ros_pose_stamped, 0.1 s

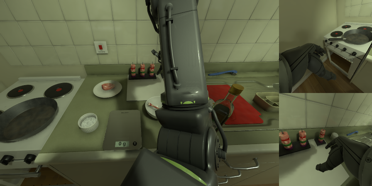R 313 -684 148, 40 -10 -91, -24 -97 0, 40, tips 13 3 104, 12 75 105, 5 36 62, -8 33 55, -18 33 47. L 459 295 211, 9 -46 -88, -98 -18 0, 72, tips 13 3 104, 18 -82 105, 4 -82 105, -11 -82 102, -23 -83 89. Base. Head -58 40. Camera 97 -72 499, 41 -65 -64, -85 -53 0
right_pose: {position: {x: 0.3130, y: -0.6836, z: 0.1482}, orientation: {x: 0.970, y: -0.119, z: 0.209, w: 0.026}}
right_gripper: {position: 0.0402}
right_thumb: {thumb_x: 0.0128, thumb_y: 0.0030, thumb_z: 0.1044}
right_index: {index_x: 0.0124, index_y: 0.0751, index_z: 0.1053}
right_middle: {middle_x: 0.0055, middle_y: 0.0365, middle_z: 0.0620}
right_ring: {ring_x: -0.0082, ring_y: 0.0334, ring_z: 0.0548}
right_little: {little_x: -0.0183, little_y: 0.0330, little_z: 0.0474}
left_pose: {position: {x: 0.4586, y: 0.2947, z: 0.2109}, orientation: {x: 0.745, y: -0.621, z: 0.188, w: 0.154}}
left_gripper: {position: 0.0724}
left_thumb: {thumb_x: 0.0127, thumb_y: 0.0030, thumb_z: 0.1042}
left_index: {index_x: 0.0180, index_y: -0.0820, index_z: 0.1049}
left_middle: {middle_x: 0.0036, middle_y: -0.0820, middle_z: 0.1052}
left_ring: {ring_x: -0.0109, ring_y: -0.0821, ring_z: 0.1020}
left_little: {little_x: -0.0232, little_y: -0.0825, little_z: 0.0887}
base: {forward: 0.0000, left: 0.0000, turn_left: 0.000}
head: {pan: -1.011, tilt: 0.696}

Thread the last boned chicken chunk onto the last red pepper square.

right_pose: {position: {x: 0.3047, y: -0.6725, z: 0.1500}, orientation: {x: 0.971, y: -0.119, z: 0.205, w: 0.023}}
right_gripper: {position: 0.0403}
right_thumb: {thumb_x: 0.0128, thumb_y: 0.0031, thumb_z: 0.1044}
right_index: {index_x: 0.0125, index_y: 0.0753, index_z: 0.1053}
right_middle: {middle_x: 0.0055, middle_y: 0.0361, middle_z: 0.0619}
right_ring: {ring_x: -0.0082, ring_y: 0.0335, ring_z: 0.0555}
right_little: {little_x: -0.0182, little_y: 0.0331, little_z: 0.0481}
left_pose: {position: {x: 0.4588, y: 0.2946, z: 0.2110}, orientation: {x: 0.745, y: -0.621, z: 0.188, w: 0.155}}
left_index: {index_x: 0.0181, index_y: -0.0818, index_z: 0.1049}
left_middle: {middle_x: 0.0036, middle_y: -0.0826, middle_z: 0.1052}
left_little: {little_x: -0.0231, little_y: -0.0827, little_z: 0.0886}
head: {pan: -1.009, tilt: 0.697}
